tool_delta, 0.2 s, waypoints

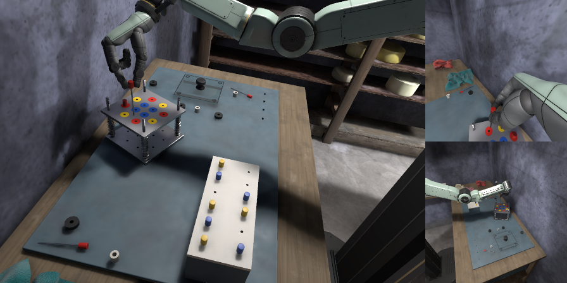R -162 371 623, 18 88 -44, -92 0 -39, 0, tips 17 42 149, 22 68 151, 8 53 80, -13 50 71. Base. Camera 1493, 8 66 75, 99 -12 0

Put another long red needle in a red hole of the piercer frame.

R498498506t502508498i501493498m500500501r500500501
